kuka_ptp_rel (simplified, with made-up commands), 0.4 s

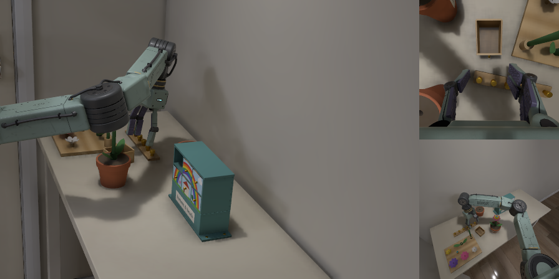R joints 20 104 -84 88 113 -105 44, 675 213 66, -18 -10 -98, -46 89 0, 76. Torso joints 569. Base. Camera 541 -1390 746, 19 90 -39, 98 -17 8

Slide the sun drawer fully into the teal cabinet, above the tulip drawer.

PTP_REL {A1 4.60, A2 -1.77, A3 0.05, A4 9.27, A5 -0.42, A6 2.79, A7 3.74}
